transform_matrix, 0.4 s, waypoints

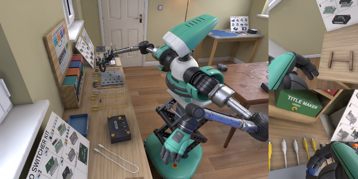R 442 -762 56, 1 0 -100, 62 -78 0, 9, tips 15 36 124, 24 59 125, 6 60 125, -10 41 57, -21 41 52. L 420 432 205, 1 0 -100, -92 -39 -1, 25, tips 15 -27 125, 24 -67 126, 6 -67 126, -10 -41 66, -21 -39 60. Base. Camera 713 768 805, -31 -78 -54, -93 37 1
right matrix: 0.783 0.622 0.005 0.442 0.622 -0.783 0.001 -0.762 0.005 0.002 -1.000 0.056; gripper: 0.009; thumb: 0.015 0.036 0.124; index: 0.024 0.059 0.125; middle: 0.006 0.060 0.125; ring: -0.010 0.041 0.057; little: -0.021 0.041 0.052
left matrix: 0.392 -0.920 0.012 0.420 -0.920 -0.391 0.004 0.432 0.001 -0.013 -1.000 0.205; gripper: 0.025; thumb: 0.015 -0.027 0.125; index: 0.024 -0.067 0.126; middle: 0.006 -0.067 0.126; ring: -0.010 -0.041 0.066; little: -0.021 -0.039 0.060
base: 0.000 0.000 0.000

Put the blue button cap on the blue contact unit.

right matrix: 0.778 0.629 0.004 0.445 0.629 -0.778 0.002 -0.751 0.004 0.001 -1.000 0.088; gripper: 0.000; thumb: 0.016 0.054 0.118; index: 0.022 0.049 0.122; middle: 0.006 0.051 0.121; ring: -0.011 0.042 0.056; little: -0.021 0.042 0.051
left matrix: 0.392 -0.920 0.012 0.420 -0.920 -0.392 0.003 0.432 0.002 -0.013 -1.000 0.205; thumb: 0.014 -0.027 0.124; ring: -0.010 -0.041 0.065
